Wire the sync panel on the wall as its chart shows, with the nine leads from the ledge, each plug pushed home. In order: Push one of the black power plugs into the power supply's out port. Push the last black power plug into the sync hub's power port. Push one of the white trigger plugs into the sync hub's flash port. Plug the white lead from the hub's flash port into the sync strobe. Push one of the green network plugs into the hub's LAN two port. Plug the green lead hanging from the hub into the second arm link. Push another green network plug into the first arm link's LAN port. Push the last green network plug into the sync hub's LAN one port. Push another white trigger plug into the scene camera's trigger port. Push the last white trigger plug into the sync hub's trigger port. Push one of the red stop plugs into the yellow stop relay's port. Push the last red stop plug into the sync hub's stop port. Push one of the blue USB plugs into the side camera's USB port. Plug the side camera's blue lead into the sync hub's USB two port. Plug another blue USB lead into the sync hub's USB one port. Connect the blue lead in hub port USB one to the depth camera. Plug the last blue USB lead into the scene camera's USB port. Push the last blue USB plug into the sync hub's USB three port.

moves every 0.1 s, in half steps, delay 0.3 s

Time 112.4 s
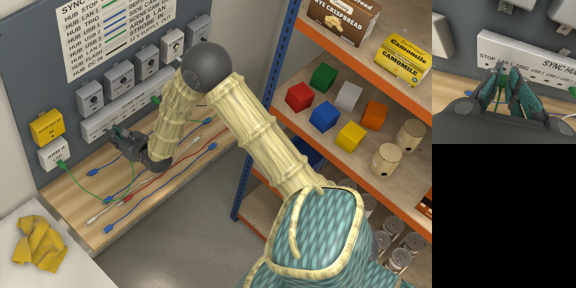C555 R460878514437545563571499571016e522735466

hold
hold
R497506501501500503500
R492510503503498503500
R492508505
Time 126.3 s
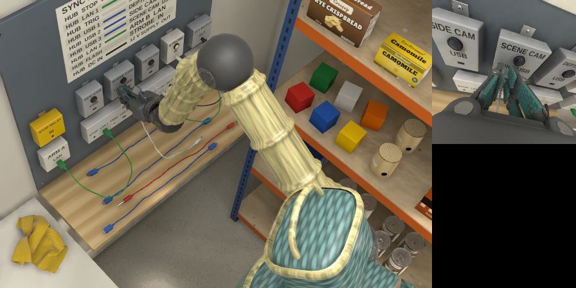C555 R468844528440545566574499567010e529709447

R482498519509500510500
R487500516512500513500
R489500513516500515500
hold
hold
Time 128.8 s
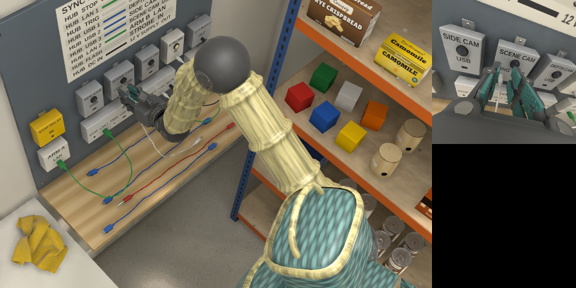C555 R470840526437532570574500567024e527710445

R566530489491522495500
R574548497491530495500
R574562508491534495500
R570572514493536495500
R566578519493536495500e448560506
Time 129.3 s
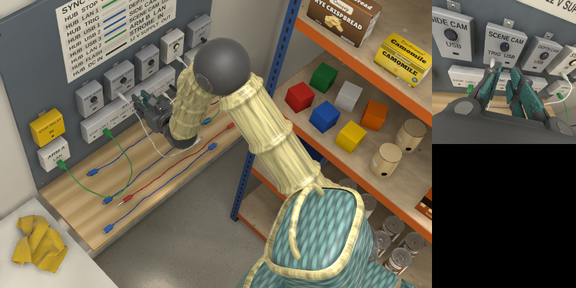C555 R483845523448539576582501557021e527709443

R563584520493536497500
R558584523494536498500
R558586523496536499500
R558588523494536498500
R556588522494534498500
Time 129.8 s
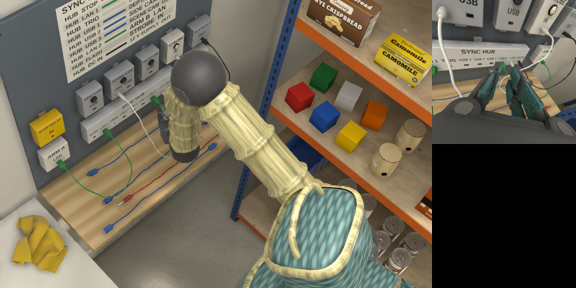C555 R499863527472545585595501531021e516721445

R556586522496534500500
R557586520496532500500
R555584519494530500500
R550578520494528500500
R543566517493524502500
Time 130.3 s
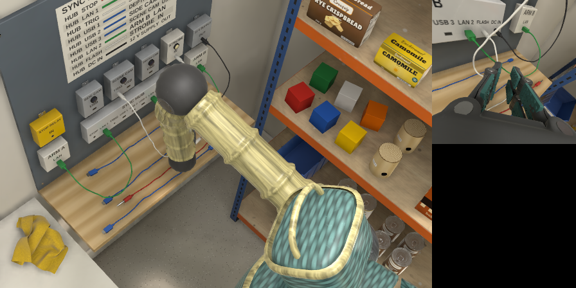C555 R514886534500549587600500499021e509742454

R528544511495516502500
R517524507496508500500
R507510503
hold
R499500497500500500500
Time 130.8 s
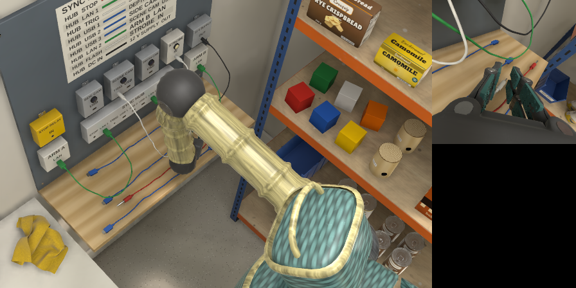C555 R527906539520554582597501476021e509757464

hold
R500500500
hold
hold
hold
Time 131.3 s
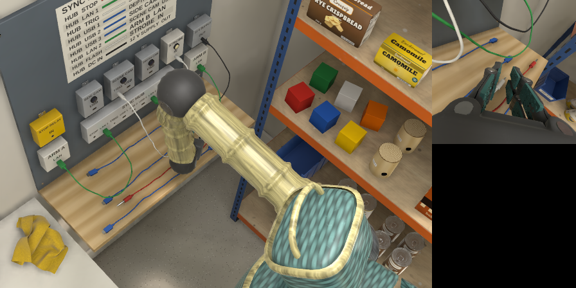C555 R527906539520554581597500476021e509758465

R500502500503508499500
R499506502505516498500
R497514503508524497500
R497518503510528495500
R499518504510530495500
R499520504510526495500
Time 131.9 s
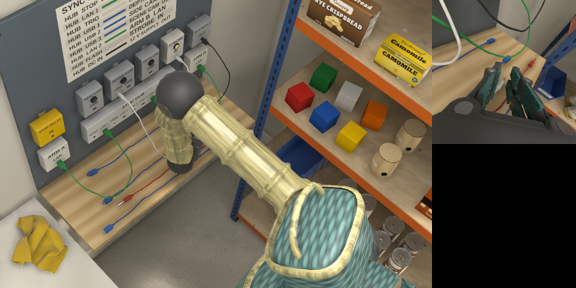C555 R527907539525553581595500470021e508760464

R499522502505516498500e494536504
R502522501503506499500
R502516501
R500512500500500500500
hold
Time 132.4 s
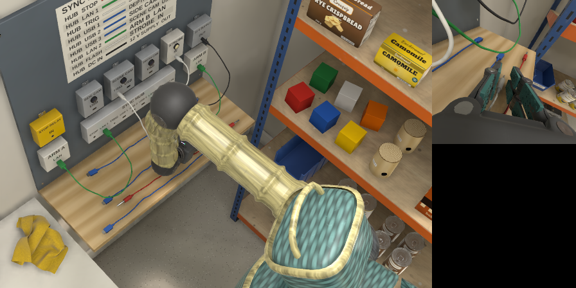C555 R527912540545545577587500450021e505771464

R500502500
R500502500500500500490
R500502500500500500490
R500502500500500500490
R500502500500500500494
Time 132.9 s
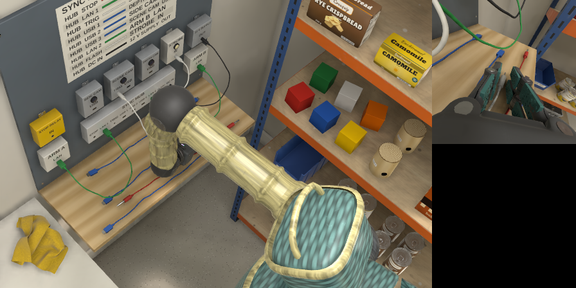C555 R527915541546545577586500448021e504774465

R500502500500500500494
R500502500500500500494
hold
hold
R500492500499498502500
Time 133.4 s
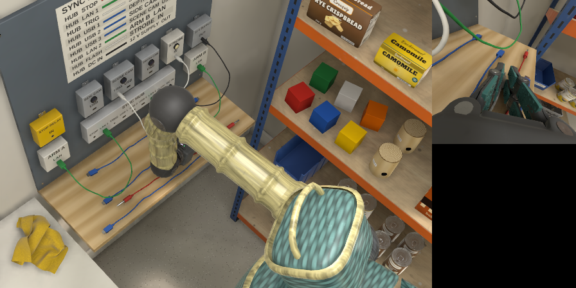C555 R527915541546544577586500448011e504774465

R496482499499496502500
R487468490500490500500
R476456480500480500500
R462450470500470500500
R451450466501466498500
R447456466501462498500e499448474
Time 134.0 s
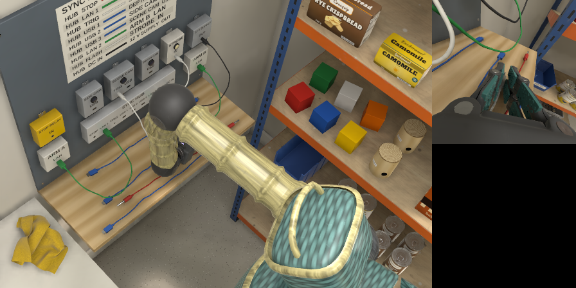C555 R526912540543545578587501452011e504770463

R444460467500460500500e512450492
R446466474499462502500e506458485
R445468481500462500500e500470478
R442472484500460500500
R440474488500460500500
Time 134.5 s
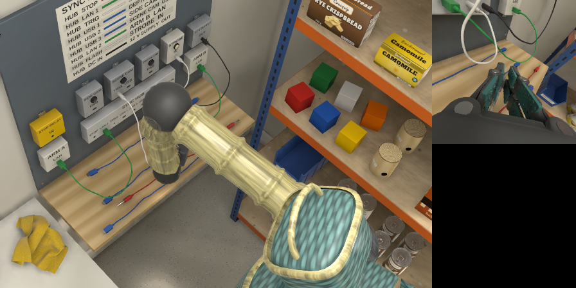C555 R513899531516545588598500482011e502757454

R441474492500460500500
R439472491502460501500
R437472491500460500500
R436472488500460500500
R435470490499460502500
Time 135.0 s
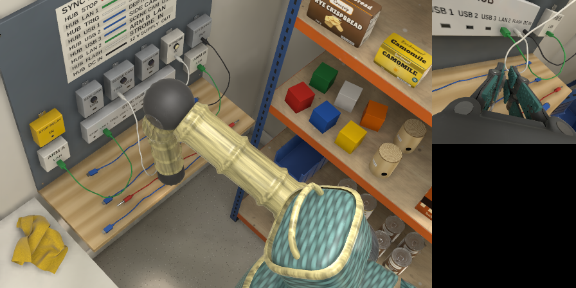C555 R499893527488545588599499514011e502749449

R437472491499460502500
R437470491500460500500
R440470489500460500500
R448474490499462502500
R457478496499466502500
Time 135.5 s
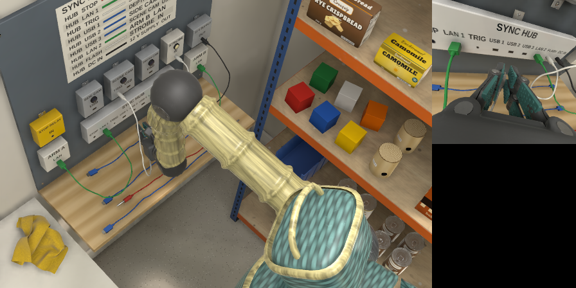C555 R480884524454545576586500552011e506742450

R470486499500476500500
R485492501500484500500
R491496501
R497498501500496500500
R499498502
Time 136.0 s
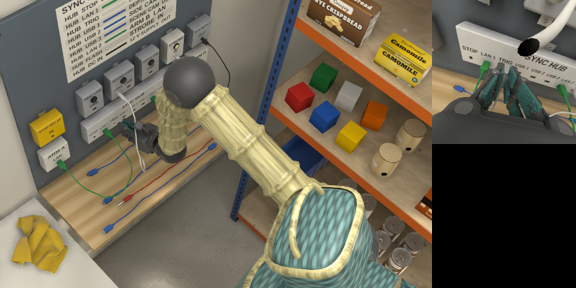C555 R468878522433545559566500575011e513737455

hold
R500500500
hold
hold
hold
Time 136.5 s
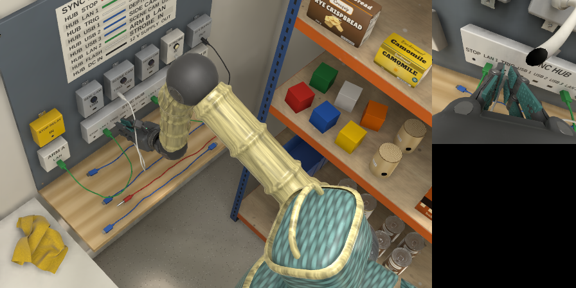C555 R467878522431545556562500578011e514736457

R499504504501492503500
R495510507501484503500
R495510509499486502500
R495502509
R491496507
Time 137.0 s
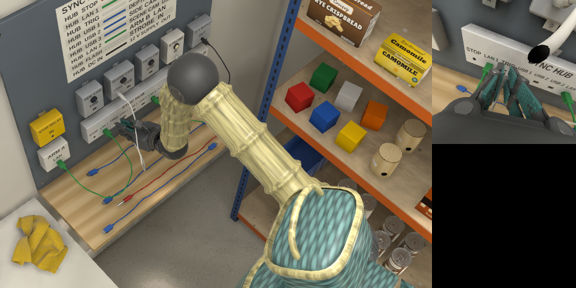C555 R466878522429545555561500579011e514737458

R488496508
R492500505
hold
hold
hold
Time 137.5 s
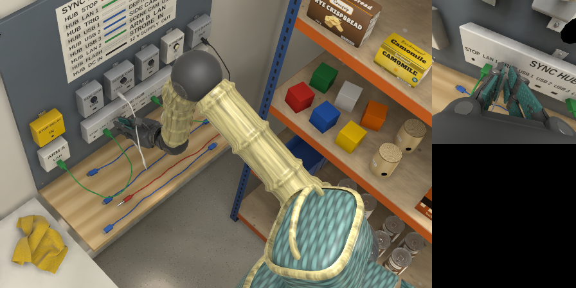C555 R465879525426545550556500583011e516739462

hold
hold
R489500506
R485500511
R482500514501500503500
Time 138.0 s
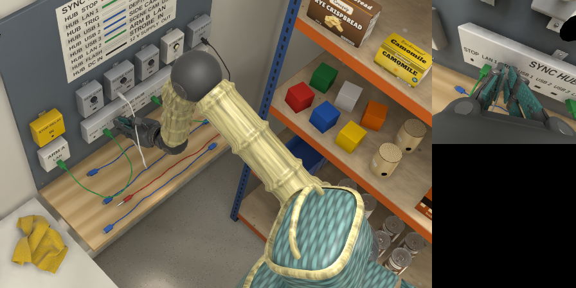C555 R464879525426544551557500582011e516739462

R478500517505500504500
R479500515511500511500
R482500514515500517500
R482500514514500514500
R480498514
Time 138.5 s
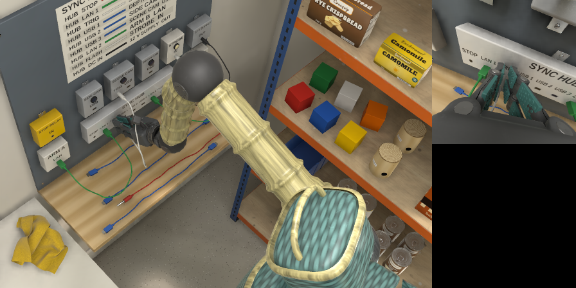C555 R464879526426545550556500583011e516739463

R481498516
hold
hold
hold
R479498515498498499500
R479498515492498493500
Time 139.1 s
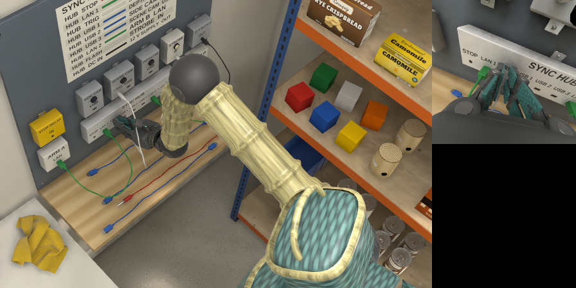C555 R464879526424538553557499582011e515742463

R478498517494500493500
R476500517502500501500e491510496
R479500515511498511500e484528502
R481500516517498517500
R481500516513500516500
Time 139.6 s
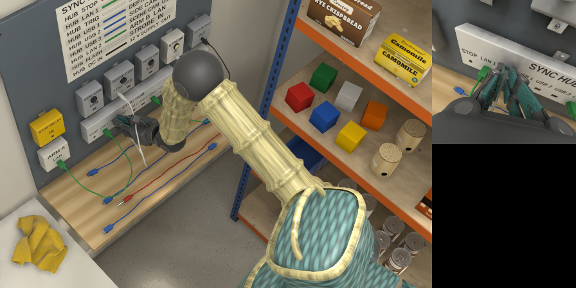C555 R463879526427546550557500582011e517739463

hold
hold
hold
R488500508503500503500
R497500501501500503513
R500500500
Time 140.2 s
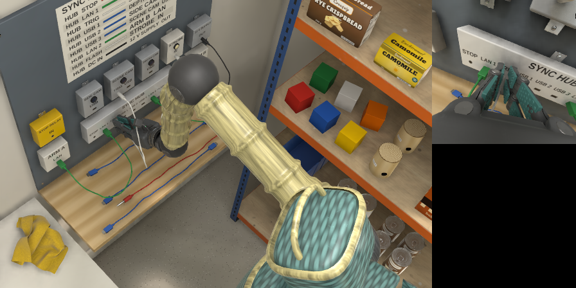C555 R464879526424538553557499582011e514742463

hold
hold
R501498498500500500500
R507492494
R516484487
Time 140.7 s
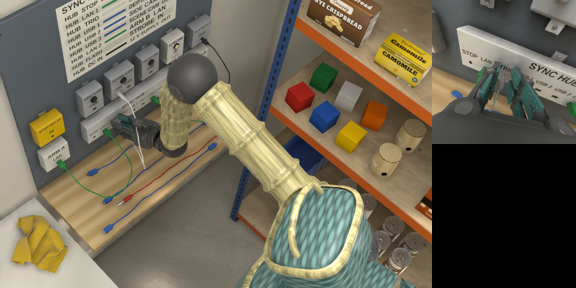C555 R463879526424538553557500582024e514742463

R531474476
R545470462
R557474447
R563476439
R565478433e505472481
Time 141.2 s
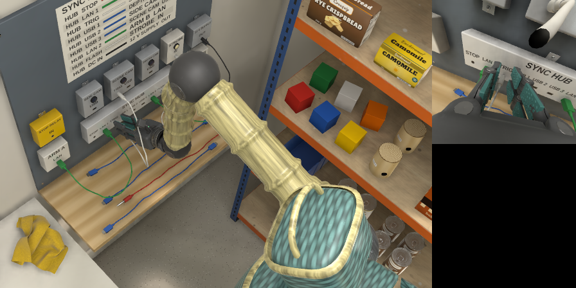C555 R467876523424538553557500582024e516739462

R567480434e505476483
R567480432e507480488
R564480435e506480490
R551486447
R533490464
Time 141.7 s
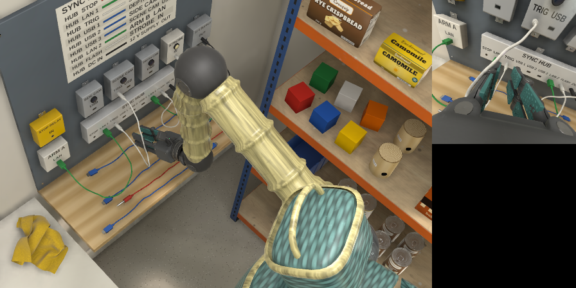C555 R484870507424538553557500582024e518730457

R516494481
hold
hold
hold
hold
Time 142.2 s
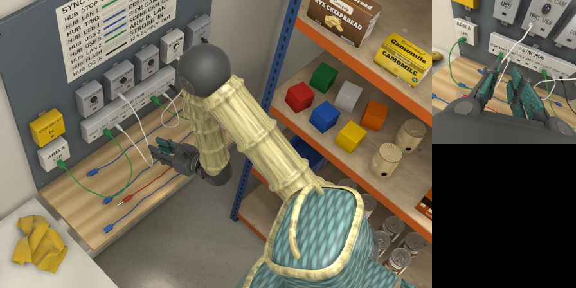C555 R496866495424538553557500582024e520726455

hold
hold
hold
hold
hold
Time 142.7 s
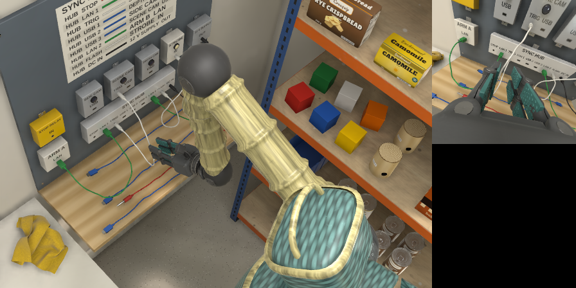C555 R496866495424538553557500582024e520726456

hold
hold
hold
hold
R503502510500502500500
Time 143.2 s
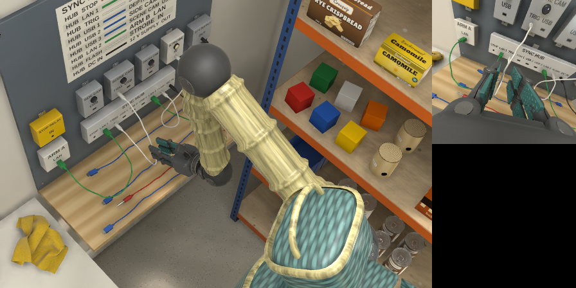C555 R496866495424538553557500582024e520726456

R504504523498504499500
R499508540497506497500
R490512552497510497500
R476514557497512497500
R459514555497514497500
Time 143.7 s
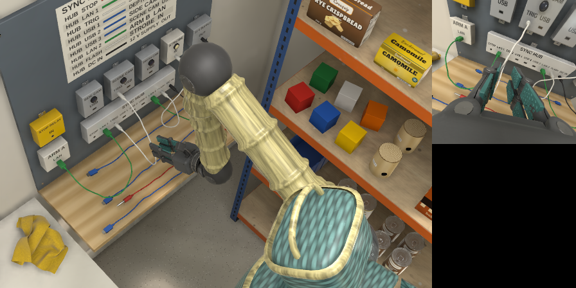C555 R496867499425539554558500581024e520726457

R448514551495514496500
R446514545495512496500
R445512537497508497500
R444510528499506497500e477514482
R447510520e477516482
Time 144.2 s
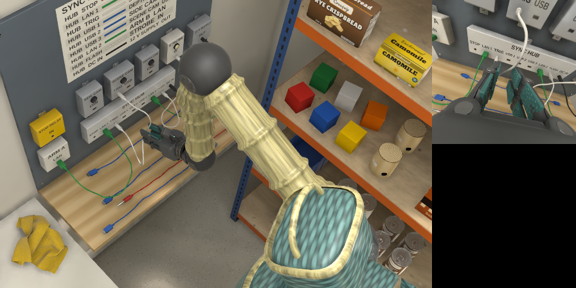C555 R487871514433543560567501574024e520728458

R451510515
R456510513
R461510511
R470508505
R480504501
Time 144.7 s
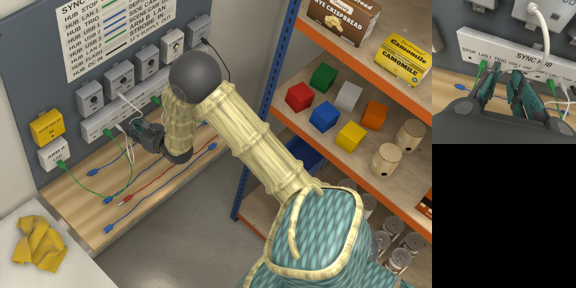C555 R473874520435544562570501572024e516732455

R491500501
hold
hold
R500500500
hold
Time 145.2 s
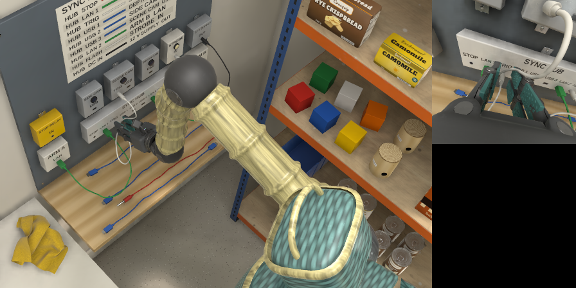C555 R467876522435544562570500572024e513735454

hold
hold
hold
R497502501
R494504504
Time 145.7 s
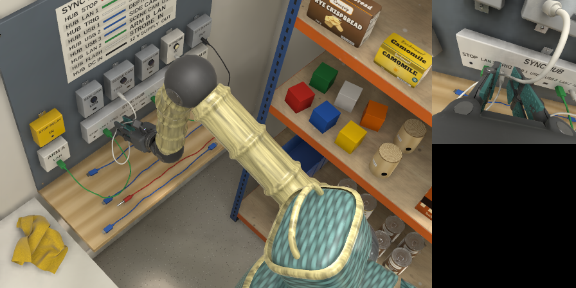C555 R467876522435544562569501572024e513735454

R491508507
R489510511501500498500
R489510513
R489510511
R491508507
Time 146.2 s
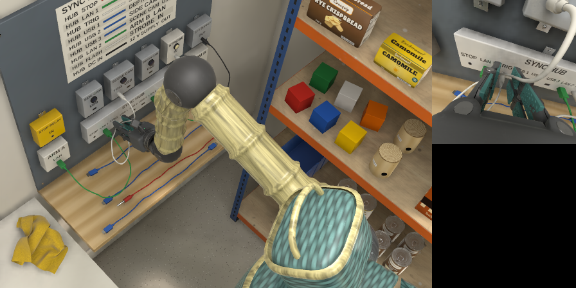C555 R466877523435544562569501572024e513736455

R493506506
hold
hold
R501498498500500500476
hold
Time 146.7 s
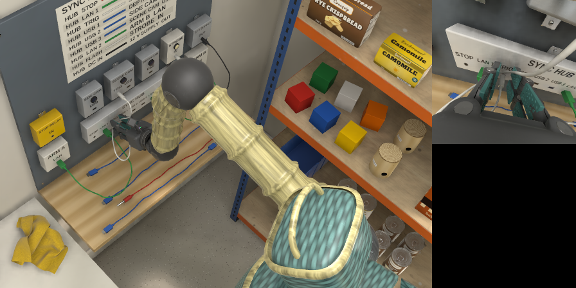C555 R463879526436545562569500572024e512739456

R498500499
hold
hold
hold
R494500504
R490498509
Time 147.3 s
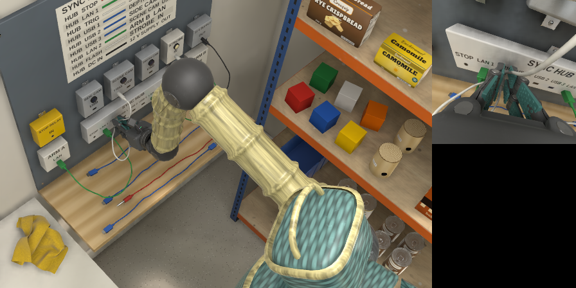C555 R463879526436545562570500572010e512739456

R486498514
R483498517
R483498515503500503500
hold
hold
R493500506502500501500
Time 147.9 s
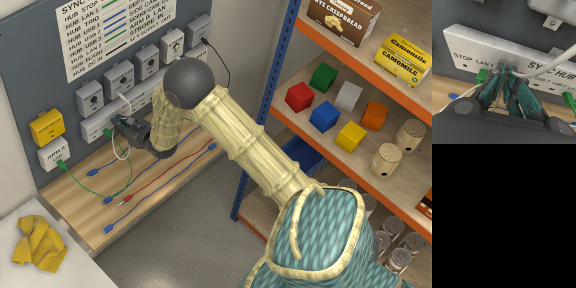C555 R462879526436546562569500572010e512739456

R498500499500500500514
R500500500
hold
hold
R500498500
R504494495
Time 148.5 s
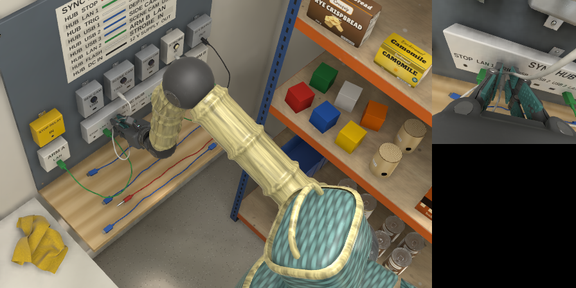C555 R462879526437547562570500572024e512738456

R511488487
R523480475
R535476464
R545476457
R552482449
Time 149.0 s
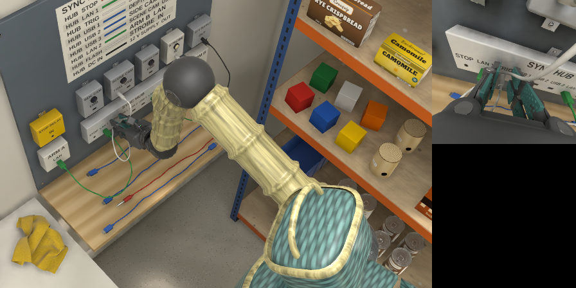C555 R463878525436546562570500572024e513737456

R553484446e501476477
R556484445
R556484445
R556484445
R556486445
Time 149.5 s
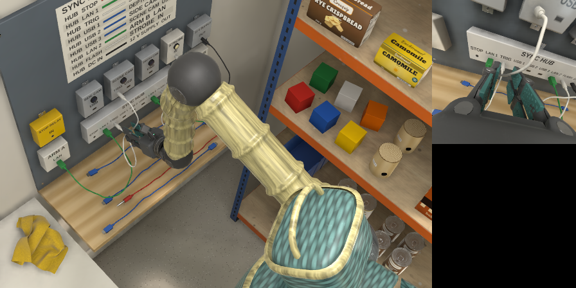C555 R474873515436546562570500572024e515729451

R554486444
R554484444
R553486446
R543490457
R528492472
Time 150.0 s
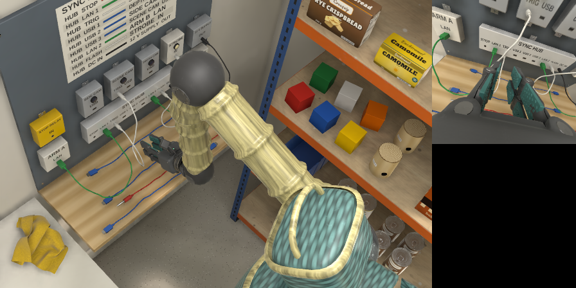C555 R491868498437546562570500572024e516723447

R514496486
hold
hold
hold
hold
